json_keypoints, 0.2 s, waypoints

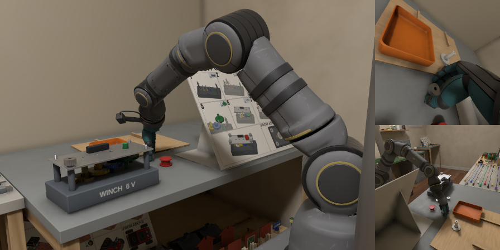R 596 -24 13, -1 0 -100, 78 -62 0, 32, tips 13 17 104, 20 61 105, 6 61 105. Base. Camera -160 508 290, 73 -65 -20, -67 -75 -1
{"arm": {"points": [596.9, -24.0, 132.9, 576.1, -7.7, 13.0, 616.4, -40.0, 12.7], "thumb": [12.5, 17.2, 104.4], "index": [20.5, 61.3, 105.2], "middle": [5.6, 61.5, 105.5]}, "base": [0.0, 0.0, 0.000]}

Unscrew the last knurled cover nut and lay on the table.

{"arm": {"points": [595.8, -20.9, 153.4, 575.0, -4.6, 33.5, 615.3, -37.1, 33.3], "thumb": [12.3, 17.0, 104.4], "index": [20.6, 61.0, 105.2], "middle": [5.6, 61.4, 105.5]}}
